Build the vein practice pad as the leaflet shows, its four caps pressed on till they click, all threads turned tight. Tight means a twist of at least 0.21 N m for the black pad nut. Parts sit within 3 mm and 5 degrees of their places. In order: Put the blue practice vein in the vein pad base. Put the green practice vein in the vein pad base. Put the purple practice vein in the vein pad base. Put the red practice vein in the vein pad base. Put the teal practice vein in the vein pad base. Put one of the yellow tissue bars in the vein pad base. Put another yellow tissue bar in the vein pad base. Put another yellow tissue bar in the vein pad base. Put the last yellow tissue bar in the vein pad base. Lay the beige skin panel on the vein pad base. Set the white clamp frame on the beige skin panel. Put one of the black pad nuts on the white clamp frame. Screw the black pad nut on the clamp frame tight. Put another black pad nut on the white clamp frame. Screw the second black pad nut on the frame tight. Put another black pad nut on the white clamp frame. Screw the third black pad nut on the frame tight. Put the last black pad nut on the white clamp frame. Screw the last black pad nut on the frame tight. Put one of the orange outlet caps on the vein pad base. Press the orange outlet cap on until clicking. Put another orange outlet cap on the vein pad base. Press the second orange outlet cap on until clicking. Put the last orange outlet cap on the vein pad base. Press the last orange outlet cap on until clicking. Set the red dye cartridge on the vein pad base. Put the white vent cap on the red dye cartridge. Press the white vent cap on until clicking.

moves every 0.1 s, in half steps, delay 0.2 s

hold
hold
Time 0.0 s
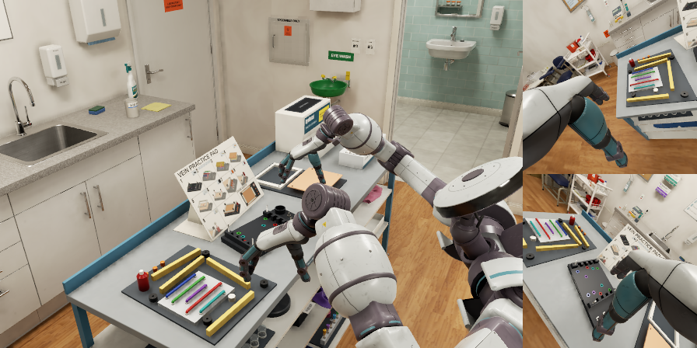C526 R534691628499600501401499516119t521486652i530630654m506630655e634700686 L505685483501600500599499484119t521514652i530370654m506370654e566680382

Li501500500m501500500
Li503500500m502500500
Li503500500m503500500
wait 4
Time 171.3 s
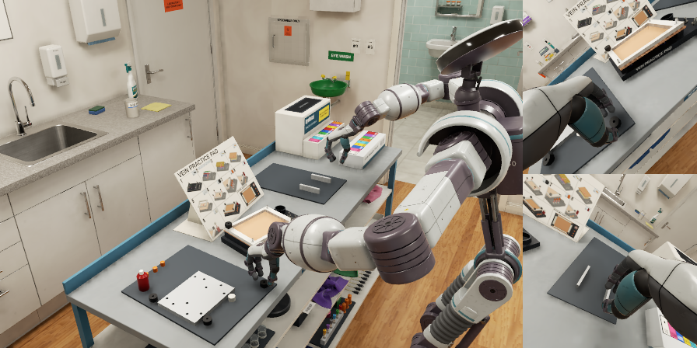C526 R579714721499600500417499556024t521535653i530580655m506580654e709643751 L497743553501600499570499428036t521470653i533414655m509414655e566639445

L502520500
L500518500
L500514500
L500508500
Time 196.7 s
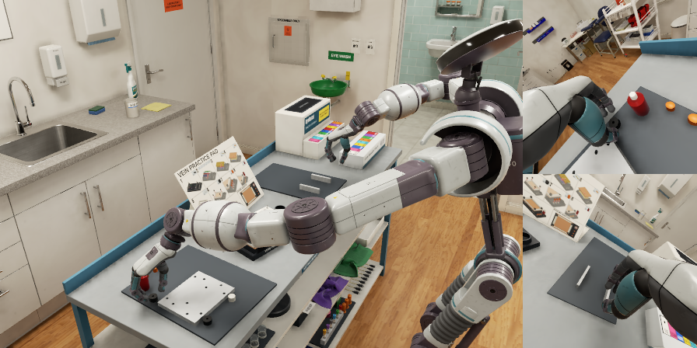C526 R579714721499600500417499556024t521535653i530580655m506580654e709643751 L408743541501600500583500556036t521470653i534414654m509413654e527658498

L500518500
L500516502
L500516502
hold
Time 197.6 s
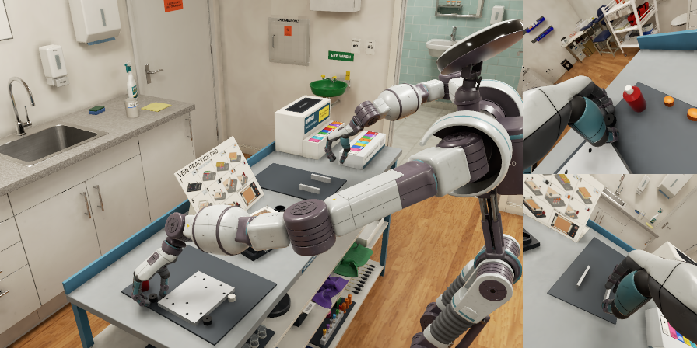C526 R579714721499600500417499556024t521535653i530580655m506580654e709643751 L409748541501600500583500556036t521470653i534414654m509413654e527661499

Lt500495500
Lt500496500i500506500m500505500
Lt500496498i500502499m499503498
Lt501486496i499505498m499506497
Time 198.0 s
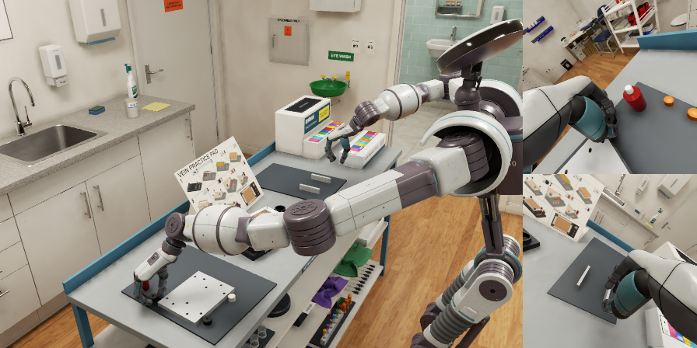C526 R579714721499600500417499556024t521535653i530580655m506580654e709643751 L409748541501600500583500556021t522463654i534421655m509421655e527661499

Lt502480493i499507497m499509495
Lm500509497
Lt501481494i499509498m500510497
Lt501480494i498509497m499511496
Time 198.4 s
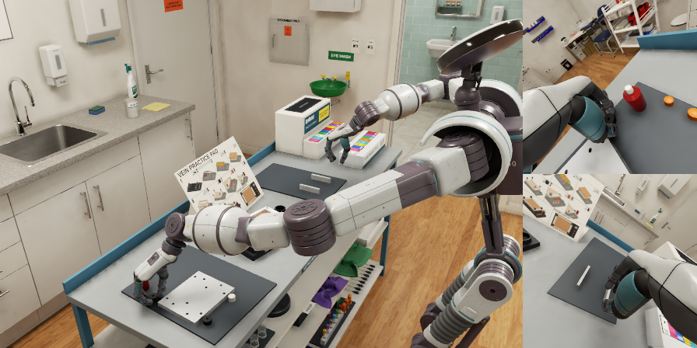C526 R579714721499600500417499556024t521535653i530580655m506580654e709643751 L409748541501600500583500556018t522460653i534422654m509422654e527661499

Lt501481494
hold
L500498500t501482495i499508498m500510496
L500484500e498486496
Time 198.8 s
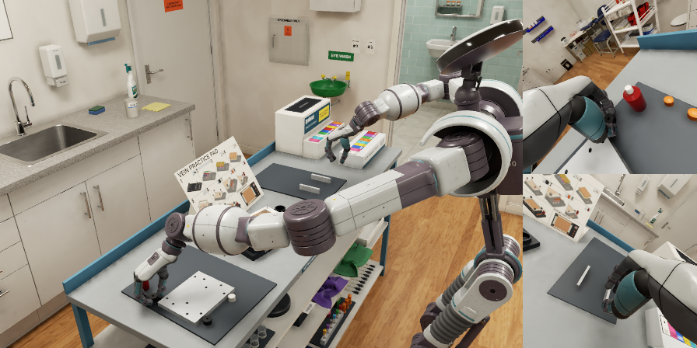C526 R579714721499600500417499556024t521535653i530580655m506580654e709643751 L409748541501600500583500556018t522460653i533422654m508422655e527661499

L500464500
L504440504
L509426511t501483495
L524418526t501484495i499507498m500509496
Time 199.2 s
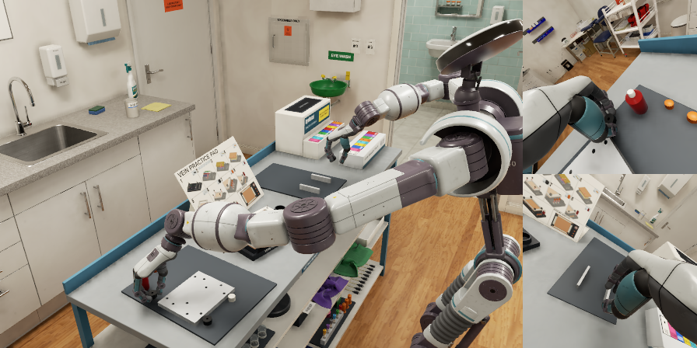C526 R579714721499600500417499556024t521535653i530580655m506580654e709643751 L409744541500600500583500556018t522460653i533422654m509422655e527658498

L538420550t501485495e502466482
L556440571e501474490
L565464586m499508497e498486502
L572484595e495496510
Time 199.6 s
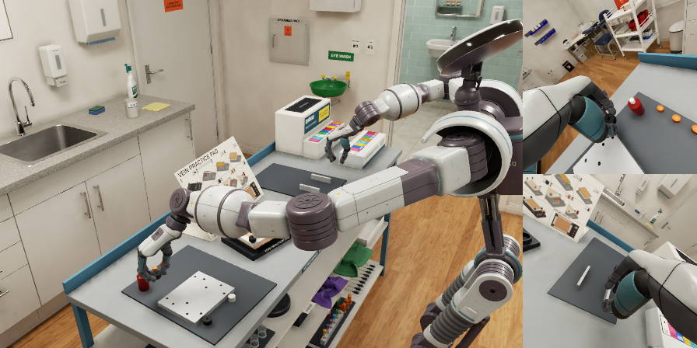C526 R580714721499600500417499556024t521535653i530580655m506580654e709643751 L414728548500600500583500556018t522460653i534422654m509422654e527653494

L574498595t501483495m499509497e492502517
L574502595i499508498e490504523
L574500595m500509496e489506529
L576502595e487508535
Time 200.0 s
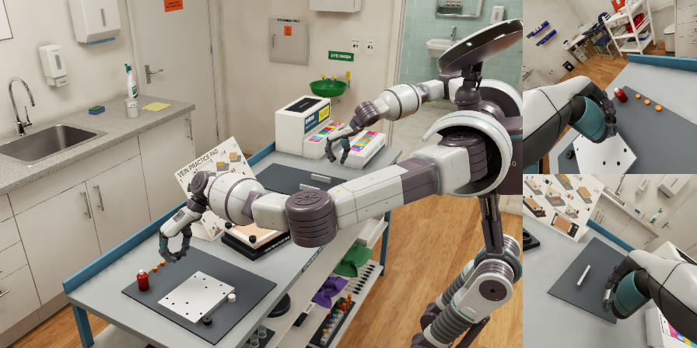C526 R580714721499600500417499556024t521535653i530580655m506580654e709643751 L429725566500600499583501556018t522460653i534422654m509421655e527651495

L576502597e487508539
L574502597e484508545
L574502597e484510549
L574500595e483512553
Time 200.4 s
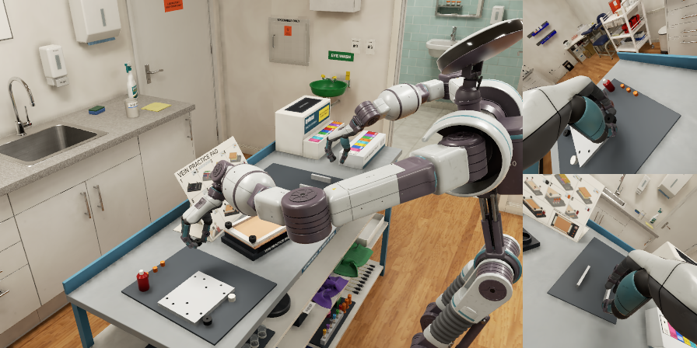C526 R580714721499600500417499556024t521535653i530580655m506580654e709642751 L444725585500600499583501556018t522460653i534422654m509422654e525652501

L574500595e485512557
L572500593e487512561
L572500593e486512567
L574502593e488514571
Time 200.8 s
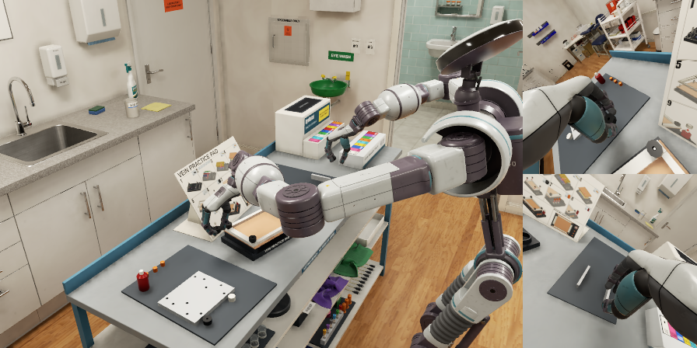C526 R579714721499600500417499556024t521535653i530580655m506580654e709643751 L459725604500600499583500556018t522460653i534422654m509422654e522654511

L574502595e489514575
L572500595500500498500e491514578
L574500593e493514582
L576504593e497516584
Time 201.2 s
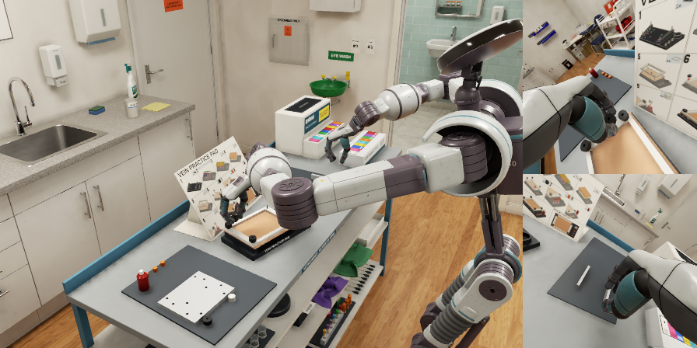C526 R579714721499600500417499556024t521535653i530580655m506580654e709643751 L473725623500600499583500556018t522460653i534422654m509422654e519657524

L574498595e498508588
L574500593e496482592
L572504591e496454596
L563500584e498438592
